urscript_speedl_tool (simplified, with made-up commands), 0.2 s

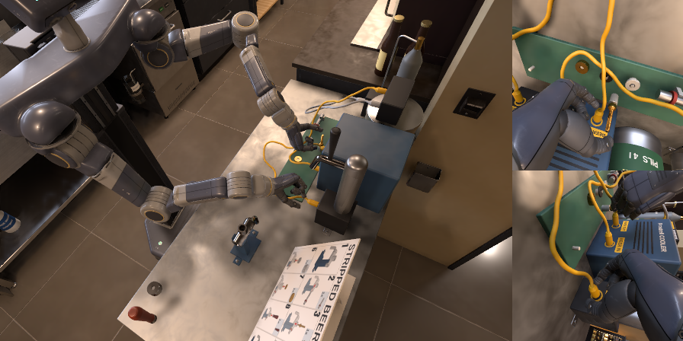R 64 826 438, 60 72 -35, 50 0 87, 14, tips 15 26 124, 15 67 125, 7 44 74, -10 40 66, -21 39 60. L 140 804 665, 90 39 18, 27 -84 47, 34, tips 15 -13 124, 15 -81 125, 6 -44 74, -10 -40 66, -21 -39 60. Base. Camera 893, -8 83 56, 100 9 0

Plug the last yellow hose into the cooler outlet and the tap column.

right: speedl(in_tool([0.032, -0.012, 0.028, 0.00, 0.00, 0.00]), a=5)
right: rq_move(217)
right: set_thumb([0.000, 0.000, 0.000])
right: set_index([0.000, 0.000, 0.000])
right: set_middle([0.000, 0.000, 0.000])
right: set_ring([0.000, 0.000, 0.000])
right: set_little([0.000, 0.000, 0.000])
left: speedl(in_tool([0.014, 0.009, 0.034, 0.00, 0.00, 0.00]), a=5)
left: rq_move(166)
left: set_thumb([0.000, 0.000, 0.000])
left: set_index([0.000, 0.000, 0.000])
left: set_middle([0.000, 0.000, 0.000])
left: set_ring([0.000, 0.000, 0.000])
left: set_little([0.000, 0.000, 0.000])
set_base([0.000, 0.000, 0.00])
